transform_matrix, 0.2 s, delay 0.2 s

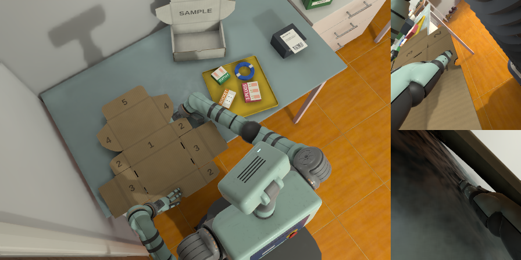R 599 55 744, 5 34 -94, 8 94 34, 24, tips 47 87 63, 23 120 81, 4 128 87. L 301 252 770, 1 -4 -100, -21 98 -4, 23, tips 46 -87 63, 22 -118 85, 2 -127 87. Base. Camera 46 227 2256, 30 -17 -94, -55 -84 -2
right matrix: -0.996 0.080 0.047 0.599 0.091 0.936 0.341 0.055 -0.016 0.344 -0.939 0.744; gripper: 0.024; thumb: 0.047 0.087 0.063; index: 0.023 0.120 0.081; middle: 0.004 0.128 0.087
left matrix: -0.978 -0.207 0.006 0.301 -0.207 0.978 -0.036 0.252 0.002 -0.037 -0.999 0.770; gripper: 0.023; thumb: 0.046 -0.087 0.063; index: 0.022 -0.118 0.085; middle: 0.002 -0.127 0.087
base: 0.000 0.000 0.000

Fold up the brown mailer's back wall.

right matrix: -0.996 0.080 0.048 0.599 0.091 0.936 0.340 0.054 -0.017 0.343 -0.939 0.743; index: 0.023 0.121 0.080; middle: 0.004 0.128 0.086
left matrix: -0.957 -0.287 -0.025 0.330 -0.288 0.957 0.031 0.247 0.015 0.037 -0.999 0.811; gripper: 0.024; index: 0.022 -0.120 0.081; middle: 0.003 -0.129 0.085
